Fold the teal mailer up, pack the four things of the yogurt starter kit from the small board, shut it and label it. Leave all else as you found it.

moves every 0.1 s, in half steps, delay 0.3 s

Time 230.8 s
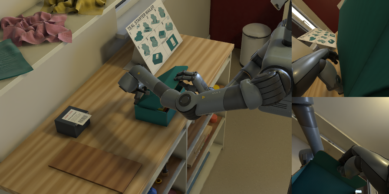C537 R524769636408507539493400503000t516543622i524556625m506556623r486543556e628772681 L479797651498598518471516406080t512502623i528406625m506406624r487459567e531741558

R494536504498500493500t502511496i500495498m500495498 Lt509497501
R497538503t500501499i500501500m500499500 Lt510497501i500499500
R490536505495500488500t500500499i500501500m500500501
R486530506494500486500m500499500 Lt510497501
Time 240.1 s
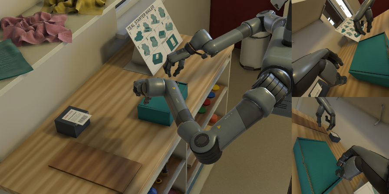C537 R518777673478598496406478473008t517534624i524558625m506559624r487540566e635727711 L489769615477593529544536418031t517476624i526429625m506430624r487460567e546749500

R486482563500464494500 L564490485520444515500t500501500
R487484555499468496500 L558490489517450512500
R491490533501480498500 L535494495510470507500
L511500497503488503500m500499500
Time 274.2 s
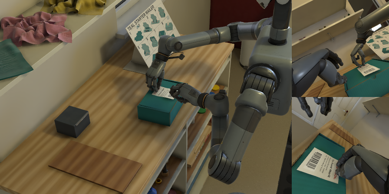C537 R500791656497600496438495422006t517535624i524558625m506558624r487540566e599744704 L521770610455569557567568471034t517478624i526428624m506428625r487460567e555744483

hold
hold
Rt498494501
hold
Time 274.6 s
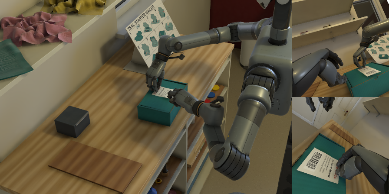C537 R500791656497600496438495422006t517536624i524558625m506558624r487540566e599744704 L520768605462567564568567471034t517478624i526428624m506428625r487460567e556736480

L495502503
hold
L497502503
hold
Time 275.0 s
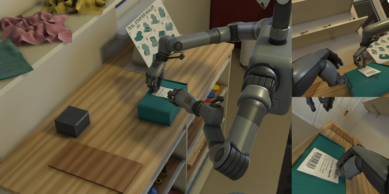C537 R500791656497600496438495422006t517536624i524558625m506558624r487540566e599744704 L520769605462567564568567471034t517478624i526428624m506428625r487460567e556737480

hold
R501512504500498500500t498493500
R498512506500496500500
R495510509500494500500t498493501
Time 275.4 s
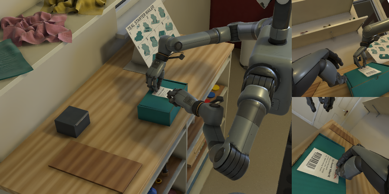C537 R500791656497600496438495422006t517536624i524558625m506558624r487540566e599744704 L520769605462567564568567471034t517478624i526428624m506428625r487460567e556737480

R494508511500492500500
R495508509500492500500
R495508509
Rt496495502
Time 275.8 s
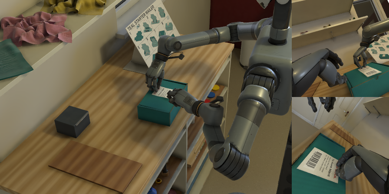C537 R499791657497600495442494419007t518535623i524558625m506558624r487540566e598744704 L520769605462567564568567471034t517478624i526428624m506428625r487460567e556737480

hold
hold
hold
R506510502501506498500t496494501
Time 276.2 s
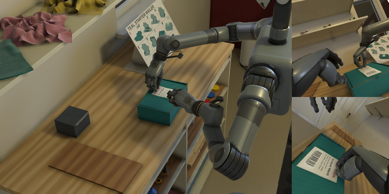C537 R499791657497600495443494418006t518535624i524558625m506558624r487540566e597743704 L520769605462567564568567471034t517478624i526428624m506428625r487460567e556737480

R516508497501512496500t495494501
R526508492501510498500t497494501
R531508487
R537508484t501494501
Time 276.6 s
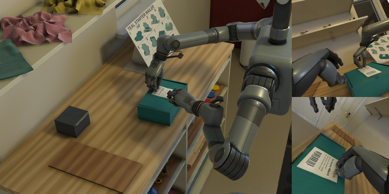C537 R500791657497600496441495420006t515536624i524558625m506558624r487540566e599743705 L519769605462567564568567471034t517478624i526428624m506428625r487460567e556737480

R541506484t502494501
R541506484499500497500t503494501
R539506483t504495501
R540508481t504497501
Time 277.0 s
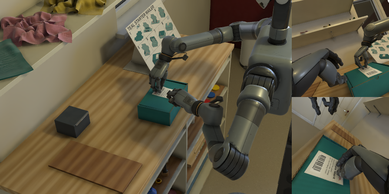C537 R506791654497600496438495421006t513535623i524558625m506558624r487540566e605744707 L519769605462567564568567471034t517478624i526428624m506428625r487460567e556737480

R540506481t503499500
R537506483t503500500
R533506483t502501500
R525506487t502501500
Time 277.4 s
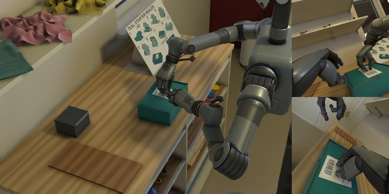C537 R515791650497600496438496422010t516531624i524558625m506558624r487540566e611744708 L519769605462567564568567471034t517478624i526428624m506428625r487460567e556737480

R518506489t502501500
R510504495t501501500
R505504497
Rt501501501
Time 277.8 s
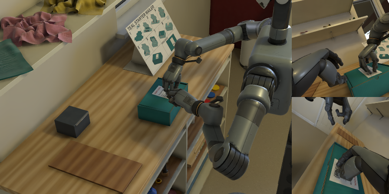C537 R520791647497600496438496422008t517534624i524558625m506558624r487540566e614745709 L519769605462567564568567471034t517478624i526428624m506428625r487460567e556737480

hold
Rt501498500i500503499m500503500
R503506499t501495500i501506500m500505500
R505508497500500500500t500498500i500502500m500501500
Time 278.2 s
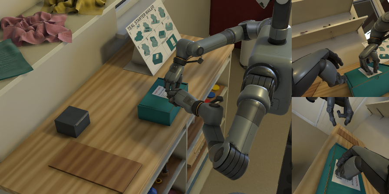C537 R521791647498600496438496422007t517535624i524558625m506558624r487540566e615745709 L519769605462567564568567471034t517478624i526428624m506428625r487460567e556737480

R503506499t500492500i500505500m500505500
R502506501501500498500t501493500i500502500m500502500
Rt501486500i501507500m500508500
R499506502t501490501i500502500m500503500
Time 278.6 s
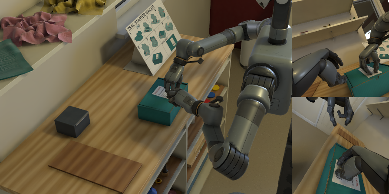C537 R521791646497600497438496421014t517533623i525563624m506563624r487540566e615745709 L519769605462567564568567471034t517478624i526428624m506428625r487460567e556737480

Rt500485501i501507500m500507500
R499508504t500483500i501508500m500508500
R496508505t499483500
R491508508t498486500
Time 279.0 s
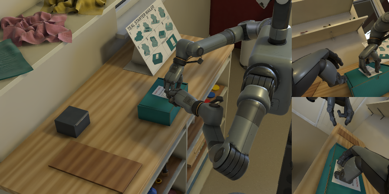C537 R521791646498600497438496421026t518525623i525568625m506568624r487540566e614745709 L519769605462567564568567471034t517478624i526428624m506428625r487460567e556737480

R483506513m500501500
R476508517t497494501
R467508519t497498501
R462508521t497502501
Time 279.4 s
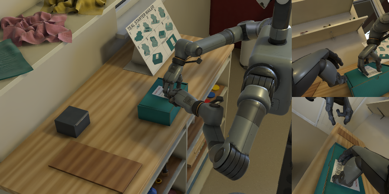C537 R519791647498600497438497421047t519511623i526575625m506575624r487540566e612745709 L520769605462567564568567471034t517478624i526428624m506428625r487460567e556737480

R461508523t496505500
R461508523t496508500
R462508521t496509500
R464508520t496509500
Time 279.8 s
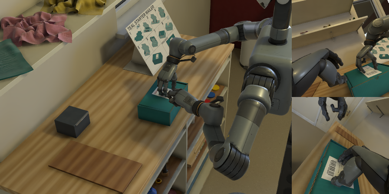C537 R512791651499600497438497422050t519508624i526575625m506575624r487540566e607744707 L520769605462567564568567471034t517478624i526428624m506428625r487460567e556737480

R467508517t496510499
R472508514t497510499
R477508512
R482506509t498506499
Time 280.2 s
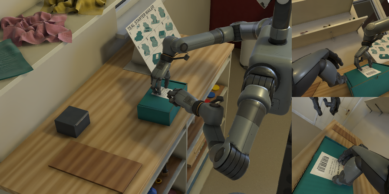C537 R504791655499600497438497421042t516516624i526575625m506575624r487540566e602744705 L520769605462567564568567471034t517478624i526428624m506428625r487460567e556737480

hold
Rt499503500
Rt499502500
hold
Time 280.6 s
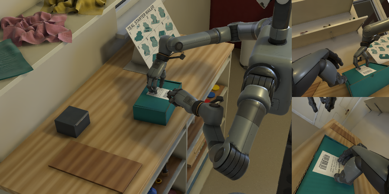C537 R501791657499600497438497421038t515521623i526575625m506575624r487540566e599744704 L519769605462567564568567471034t517478624i526428624m506428625r487460567e556737480

R499500502t500499500i500502500m500502500
R506470506t500492500i501508500m500508500
R521436513t501490500m500507500
R555430532
R587448549t501496500i500501500
R602460560
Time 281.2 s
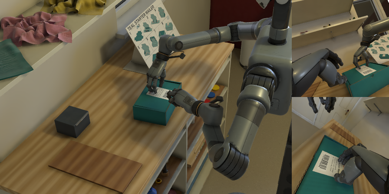C537 R502786658498600497438496421047t515517623i527580625m506580624r487540566e602741707 L519769605462567564568567471034t517478624i526428624m506428625r487460567e556737480

R606464563
R604466563501498498500
R600468562
R591472557e598418502
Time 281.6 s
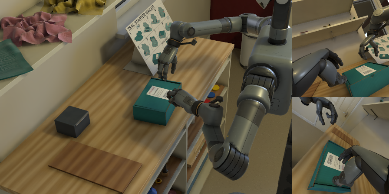C537 R520775669497600497438496422055t516511623i527582625m506582624r487540566e623732715 L519769605462567564568567471034t517478624i526428624m506428625r487460567e556737480

R578476546
R546486527
R516496509
hold
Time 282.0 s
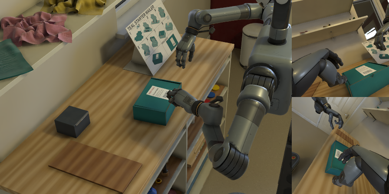C537 R541768682497600497439496421055t517511623i527582625m506582624r487540566e645716716 L519769605462567564568567471034t517478624i526428624m506428625r487460567e556737480

R497500501501500498500
R500500500
hold
hold
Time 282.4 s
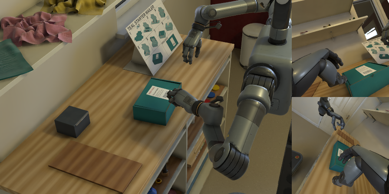C537 R545767684498600497439496421055t516511623i527582625m506582624r487540566e646713715 L519769605462567564568567471034t517478624i526428624m506428625r487460567e556737480

hold
hold
hold
hold
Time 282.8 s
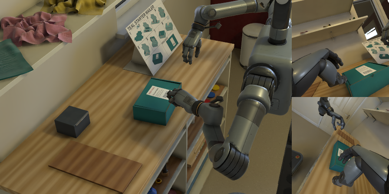C537 R545767684498600497439497421055t516511623i527582625m506582624r487540566e646713715 L519769605462567564568567471034t517478624i526428624m506428625r487460567e556737480

hold
hold
hold
hold
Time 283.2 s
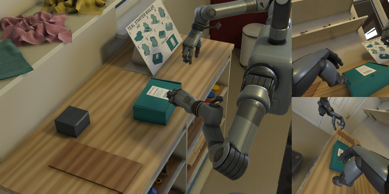C537 R545767684498600497439497421055t516511623i527582625m506582624r487540566e646713715 L519769605462567564568567471034t517478624i526428624m506428625r487460567e556737480

hold
hold
hold
hold
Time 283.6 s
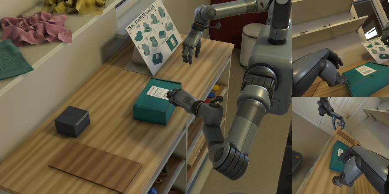C537 R545767684498600497439497421055t516511623i527582625m506582624r487540566e646713715 L519769605462567564568567471034t517478624i526428624m506428625r487460567e556737480

done
